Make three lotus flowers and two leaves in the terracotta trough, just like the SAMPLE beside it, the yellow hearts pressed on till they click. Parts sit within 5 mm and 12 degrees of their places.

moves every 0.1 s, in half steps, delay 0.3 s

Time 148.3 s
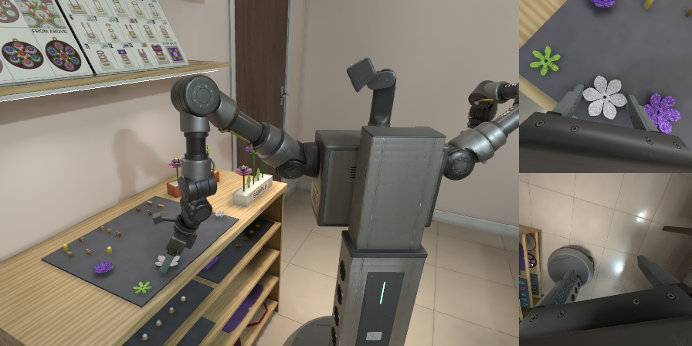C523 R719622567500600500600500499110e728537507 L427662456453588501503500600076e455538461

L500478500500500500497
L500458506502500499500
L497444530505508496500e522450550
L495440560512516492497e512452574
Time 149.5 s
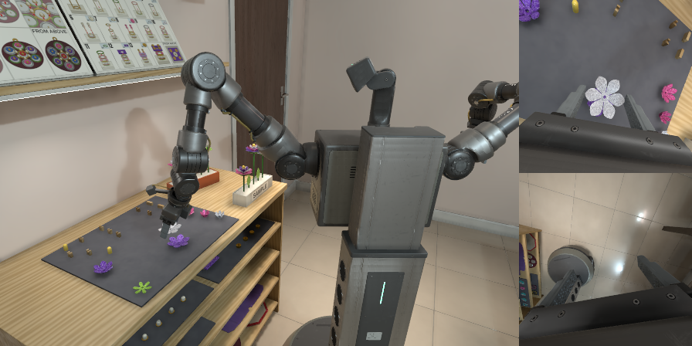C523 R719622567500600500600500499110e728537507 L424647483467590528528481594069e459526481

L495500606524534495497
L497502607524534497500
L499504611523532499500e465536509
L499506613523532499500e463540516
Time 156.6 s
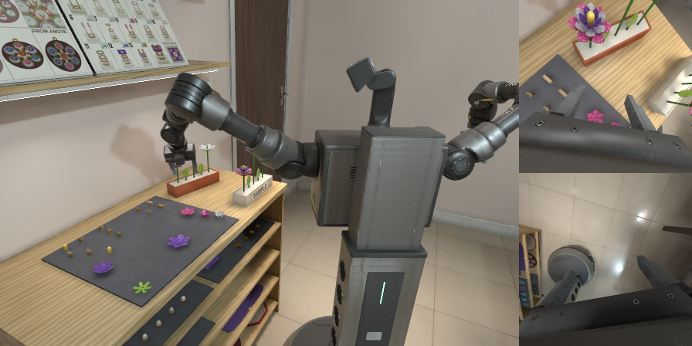C523 R719622567500600500600500499110e728537507 L425629550504590544599492507072e451540467

L454524397498506501496
L455524395500506500497
L455524395500506500500
L455524395501506502500
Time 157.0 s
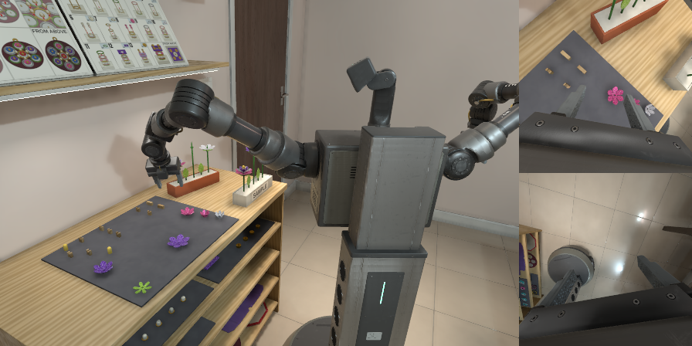C523 R719622567500600500600500499110e728537507 L415634528507590544600492502069e454543457

L455524395
L457524394501504502500
L457522394501506502500
L459522393501506504497
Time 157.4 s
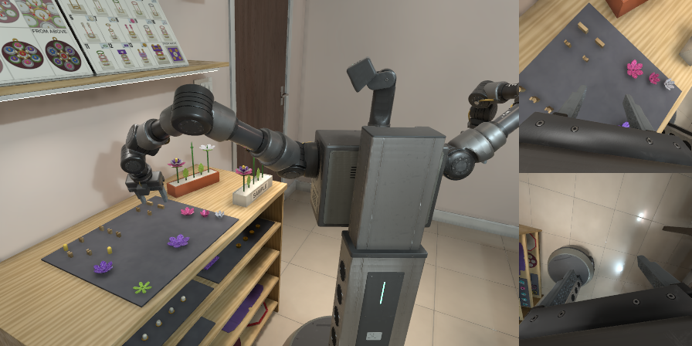C523 R719622567500600500600500499110e728537507 L405638507508589544600492497066e455546451

L459522393501504504500
L461522393501504504500
L461522393500504506500
L463522394500504506500
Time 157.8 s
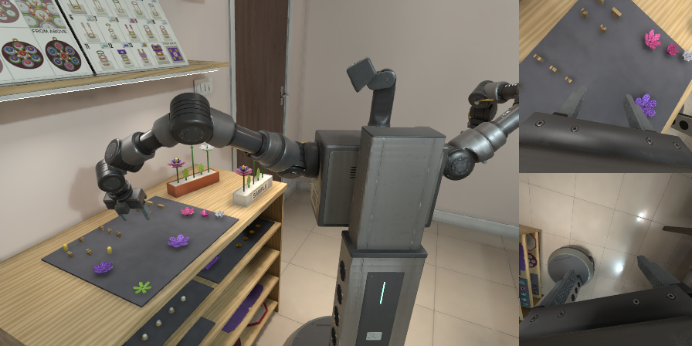C523 R719622567500600500600500499110e728537507 L396643485509589545600494493066e454551448

L464522396502504506500
L469524405502504506500
L478528434
L487528464
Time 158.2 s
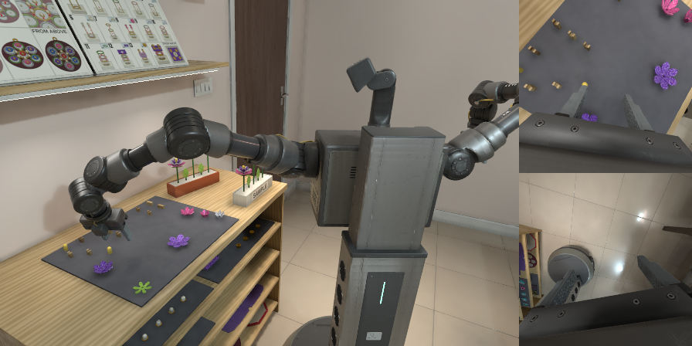C523 R719622567500600500600500499110e728537507 L388648463507589546599497490063e451560446

L494518487
hold
hold
hold
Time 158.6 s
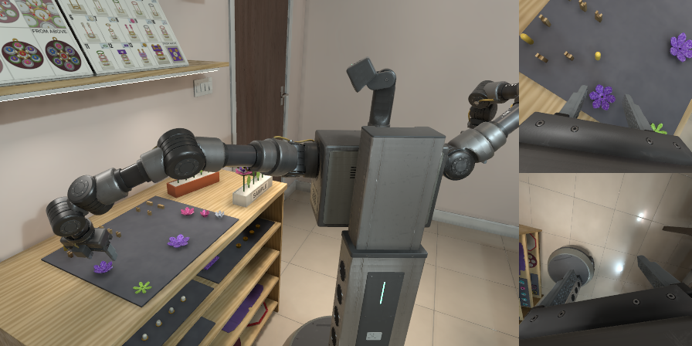C523 R719622567500600500600500499110e728537507 L383653448506588547599500488063e447572444

L500516500501498502500
L500534500501496502500
L500542500
L500536500
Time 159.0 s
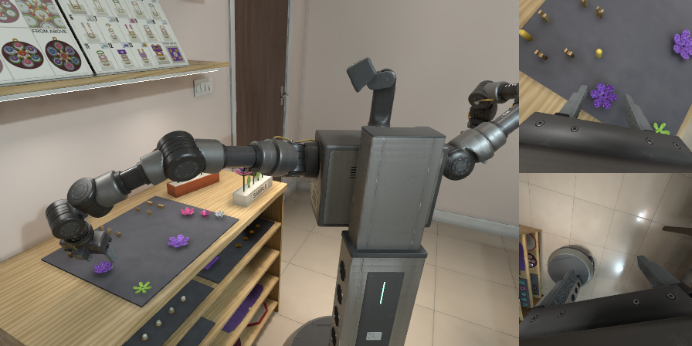C523 R719622567500600500600500499110e728537507 L383654448506589546599500489063e447573444

L501520502
hold
L500500500
L499500498500500500497
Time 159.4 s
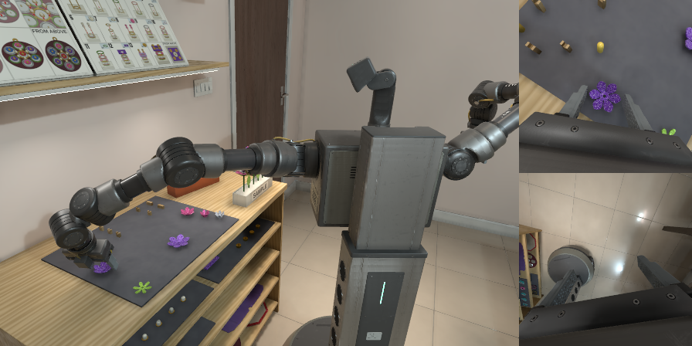C523 R719622567500600500600500499110e728537507 L383661448504588547600500490063e446577443

L500500500
L501500502500500500497
hold
L500498500500500500497
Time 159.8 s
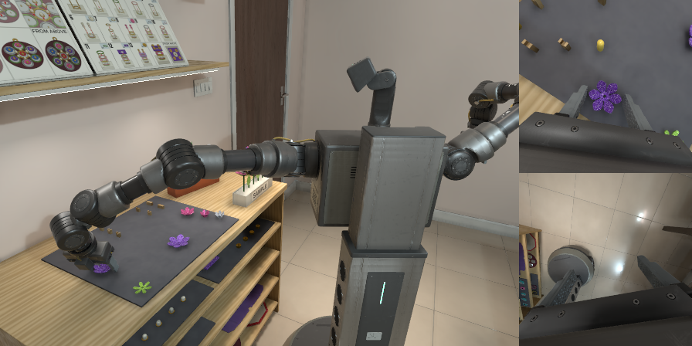C523 R719622567500600500600500499110e728537507 L383662448504588547600500490060e446578443

hold
L500496500
L500480500500500500497
L501458504
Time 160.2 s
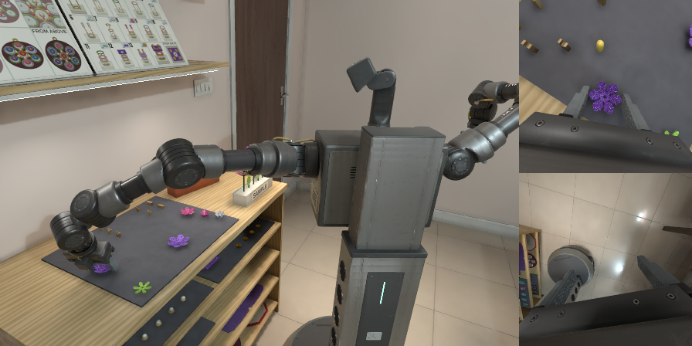C523 R719622567500600500600500499110e728537507 L383662448504588547600500490056e446577443

L507446529497496497500
L513446563496492495497
L519462590496488493500
L523476604494486494500
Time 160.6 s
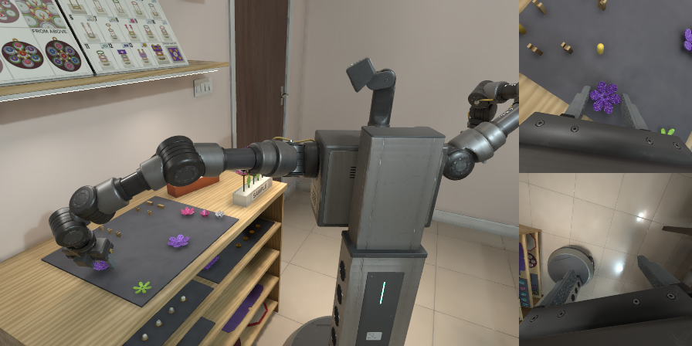C523 R719622567500600500600500499110e728537507 L383658448504588546600500490053e447574443

L526486611494486494497e514454510
L528486611494484495500e513462509
L532484610497484497500
L533482607497484497497
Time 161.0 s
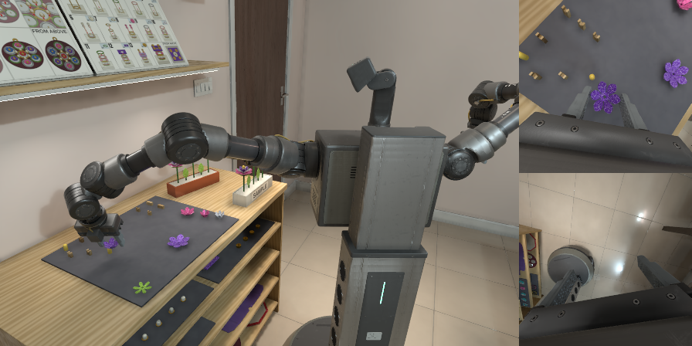C523 R719622567500600500600500499110e728537507 L387649464504590543600496498051e450560447

L535480606497484497500
L537480606495484497500
L539480605498484499500
L541478605498482501497
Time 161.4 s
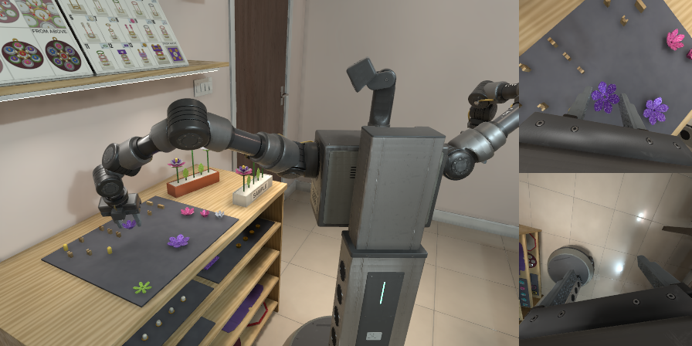C523 R719622567500600500600500499110e728537507 L393646487502591540599494509048e453553449

L542474602498482501500
L544472602498484501500e494486523
L546474601501484502500
L547474599501482502497
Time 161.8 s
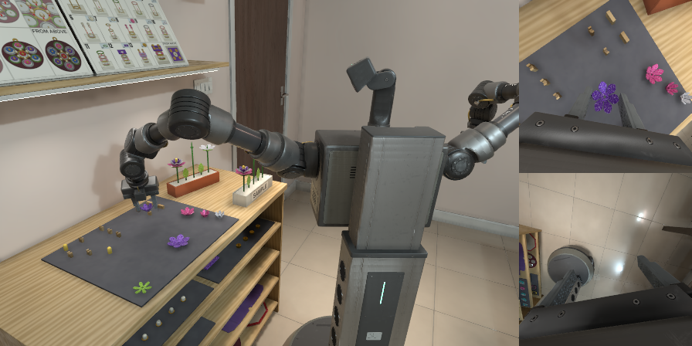C523 R719622567500600500600500499110e728537507 L401642508498593538597493522047e453547453

L549472598501482502500
L550470600501482502500
L551470599501482504500
L553472599501482504497
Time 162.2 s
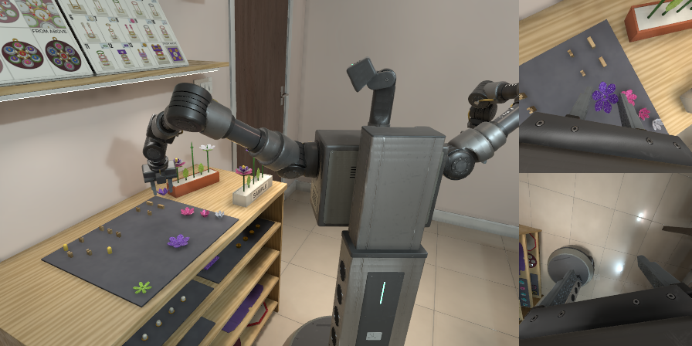C523 R719622567500600500600500499110e728537507 L411637529492593536594495534045e452544458

L553470597503482503500
L553470597503482503500
L552468595503482503500
L555468596503484503500
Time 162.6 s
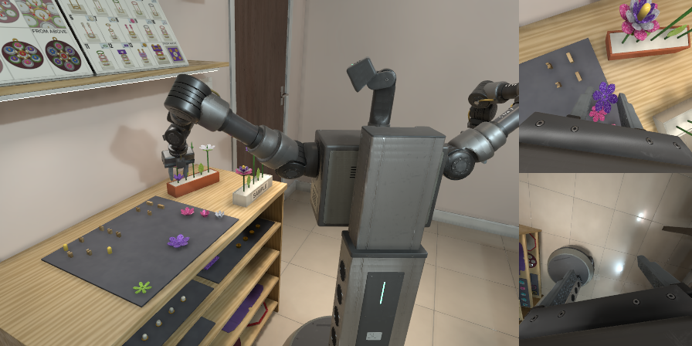C523 R719622567500600500600500499110e728537507 L421631549485592535589497545043e449540470

L555466596504484505497e521460602
L557466596504482505496
L556466594504482505508e532466605
L556466594505482503508e522490598
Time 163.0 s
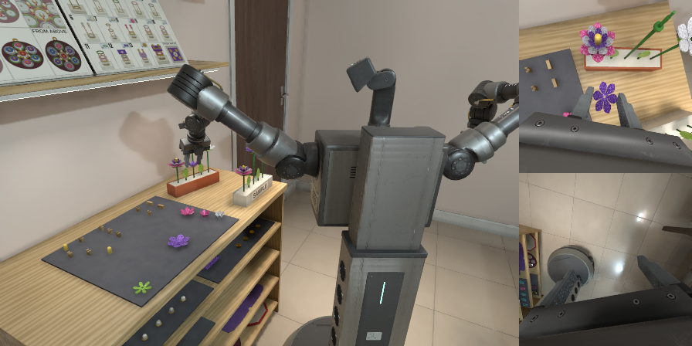C523 R719622567500600500600500499110e728537507 L432624569478591534583499556042e449536488

L553468590505484503500e520498592
L547474584505486503508e521504588
L529484566503490503500e509514569
L510496545502494501500e495522545
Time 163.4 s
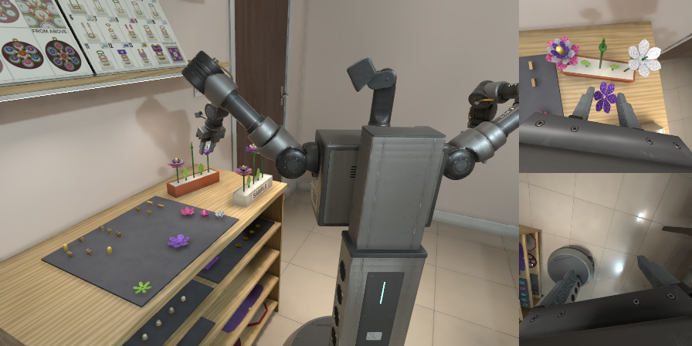C523 R719623567500600500600500499110e728537507 L444618588471590533575500566040e455529510

L498502521e492516521
Le496506507
hold
L502498499
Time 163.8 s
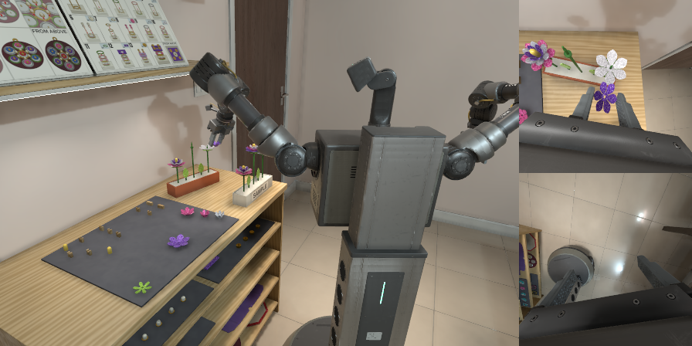C523 R719623567500600500600500499110e728536507 L450614603466588532569500572039e457532525

hold
hold
L483500514
L468500526
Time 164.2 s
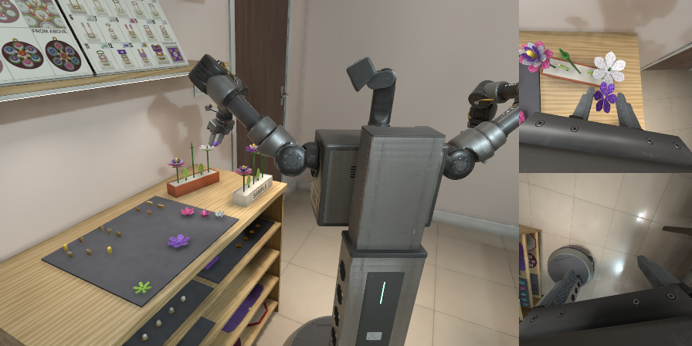C523 R719622567500600500600500499110e728536507 L450615603466588533569500572039e457532525

L459502538
L458504540
L464504534
L475502522
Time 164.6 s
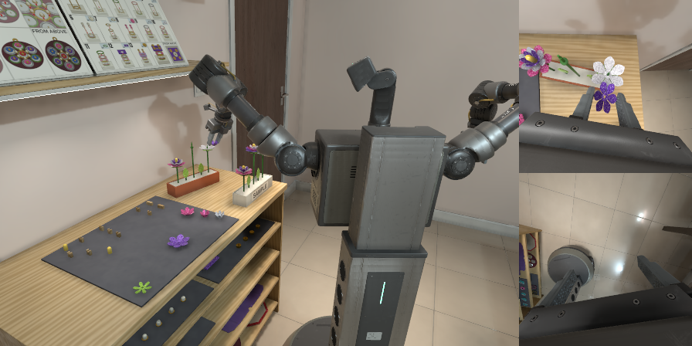C523 R719622567500600500600500499110e728536507 L447614605467588532569500572039e457533527

L489502512
L495506504
L498508501
L500508500
